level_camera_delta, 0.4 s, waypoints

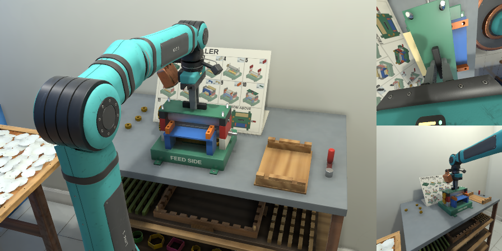R -10 560 1093, 0 100 0, -33 0 -95, 14. Base. Camera 737, -3 50 86, 100 5 0

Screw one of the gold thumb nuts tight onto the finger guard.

R499494500499500500515 B501500500
